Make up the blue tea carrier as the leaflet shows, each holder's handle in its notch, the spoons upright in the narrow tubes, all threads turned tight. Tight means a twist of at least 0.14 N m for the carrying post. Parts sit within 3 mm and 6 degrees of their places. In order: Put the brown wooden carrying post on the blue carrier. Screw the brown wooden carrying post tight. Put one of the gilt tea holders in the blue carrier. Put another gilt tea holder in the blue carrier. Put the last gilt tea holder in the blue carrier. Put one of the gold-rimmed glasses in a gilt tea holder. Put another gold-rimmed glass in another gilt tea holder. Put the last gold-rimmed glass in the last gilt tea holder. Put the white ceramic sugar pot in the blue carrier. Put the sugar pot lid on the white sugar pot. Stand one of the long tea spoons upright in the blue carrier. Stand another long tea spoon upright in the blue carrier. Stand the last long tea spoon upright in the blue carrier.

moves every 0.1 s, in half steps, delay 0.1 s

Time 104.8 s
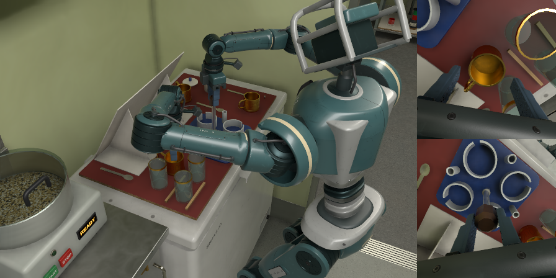C540 R499710550501600501540501408032e570662575 L466730507500600500508500400080e462654435

L499528498
L499538498
L499542498
L500540500502500499500
L500530500
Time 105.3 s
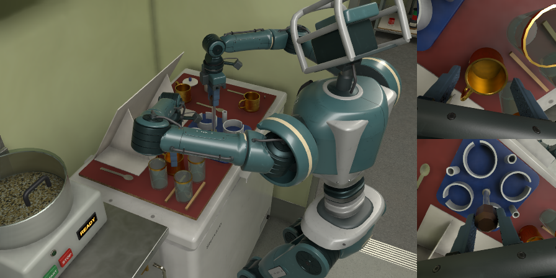C540 R499710550501600501540501408032e570662575 L466738507500600500508500400080e461658436

L499518498
L499508498
hold
hold
R500500500500502500516 L500500500500500500479
